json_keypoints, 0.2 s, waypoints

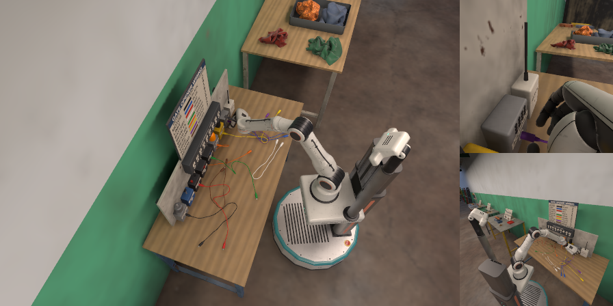R 583 -541 58, 46 -22 -86, -42 -91 0, 18, tips 24 39 155, 25 94 157, 9 63 102, -14 57 88, -30 55 80. Base. Camera 560 721 1819, 2 -50 -87, -100 5 -5
{"arm": {"points": [527.2, -515.1, 160.6, 591.0, -523.8, 57.5, 574.9, -558.6, 57.7], "thumb": [23.7, 38.8, 154.9], "index": [24.5, 94.1, 156.8], "middle": [8.9, 62.7, 101.5], "ring": [-14.1, 57.4, 88.1], "little": [-30.3, 55.3, 80.0]}, "base": [0.0, 0.0, 0.000]}

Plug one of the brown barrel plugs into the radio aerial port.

{"arm": {"points": [509.1, -478.3, 186.9, 573.6, -490.7, 84.7, 555.4, -523.6, 84.1], "thumb": [23.8, 38.9, 154.9], "index": [24.6, 93.8, 156.8], "middle": [8.9, 61.7, 105.2], "ring": [-14.1, 56.4, 92.1], "little": [-30.0, 55.1, 82.1]}}
